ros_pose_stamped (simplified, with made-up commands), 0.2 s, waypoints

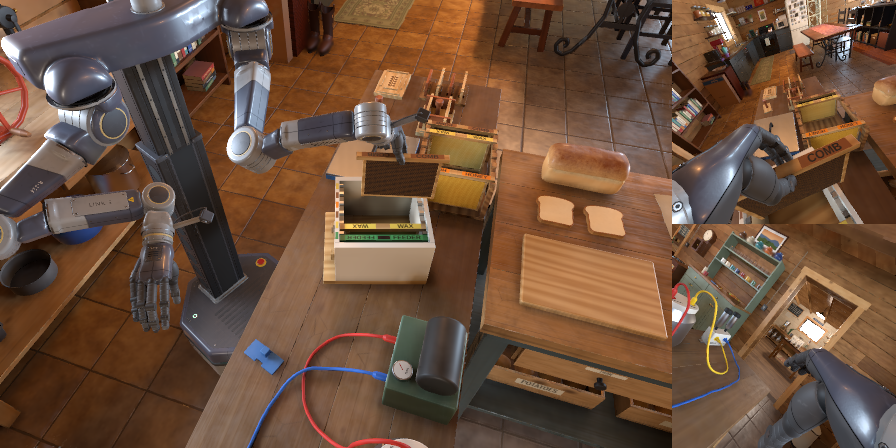R 410 -339 292, 44 -37 -82, 63 -52 57, 96, tips 15 -12 123, 21 106 124, 4 106 125, -13 107 122, -28 104 102. L 515 301 352, 26 24 -94, 63 -78 -3, 15, tips 15 -32 124, 24 -62 125, 6 -62 125, -10 -43 56, -22 -42 51. Base. Camera 961 -434 1065, -44 48 -76, 74 67 -1
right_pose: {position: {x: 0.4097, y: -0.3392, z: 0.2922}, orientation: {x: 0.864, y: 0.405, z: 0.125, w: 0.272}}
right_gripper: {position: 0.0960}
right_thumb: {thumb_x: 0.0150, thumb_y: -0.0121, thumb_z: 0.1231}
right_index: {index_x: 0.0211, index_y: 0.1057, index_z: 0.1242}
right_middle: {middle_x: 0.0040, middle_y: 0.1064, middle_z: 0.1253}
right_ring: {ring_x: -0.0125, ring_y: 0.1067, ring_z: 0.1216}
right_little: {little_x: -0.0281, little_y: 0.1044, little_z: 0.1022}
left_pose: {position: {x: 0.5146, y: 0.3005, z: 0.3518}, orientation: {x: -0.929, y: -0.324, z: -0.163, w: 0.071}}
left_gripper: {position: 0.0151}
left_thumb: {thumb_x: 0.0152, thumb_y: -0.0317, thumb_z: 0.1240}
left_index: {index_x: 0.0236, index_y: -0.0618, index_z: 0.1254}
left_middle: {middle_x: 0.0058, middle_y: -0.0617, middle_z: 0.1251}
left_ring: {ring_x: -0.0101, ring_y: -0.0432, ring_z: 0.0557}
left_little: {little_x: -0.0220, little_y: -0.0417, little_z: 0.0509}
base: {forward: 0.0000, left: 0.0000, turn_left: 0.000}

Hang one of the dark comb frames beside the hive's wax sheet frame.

right_pose: {position: {x: 0.4097, y: -0.3391, z: 0.2923}, orientation: {x: 0.864, y: 0.405, z: 0.125, w: 0.272}}
right_thumb: {thumb_x: 0.0149, thumb_y: -0.0120, thumb_z: 0.1231}
right_index: {index_x: 0.0211, index_y: 0.1056, index_z: 0.1243}
right_ring: {ring_x: -0.0126, ring_y: 0.1067, ring_z: 0.1216}
left_pose: {position: {x: 0.5104, y: 0.2550, z: 0.3445}, orientation: {x: -0.924, y: -0.341, z: -0.158, w: 0.073}}
left_gripper: {position: 0.0006}
left_thumb: {thumb_x: 0.0165, thumb_y: -0.0459, thumb_z: 0.1197}
left_index: {index_x: 0.0225, index_y: -0.0543, index_z: 0.1232}
left_middle: {middle_x: 0.0055, middle_y: -0.0542, middle_z: 0.1220}
left_ring: {ring_x: -0.0102, ring_y: -0.0435, ring_z: 0.0555}
left_little: {little_x: -0.0216, little_y: -0.0417, little_z: 0.0508}
base: {forward: 0.0000, left: -0.0001, turn_left: 0.000}
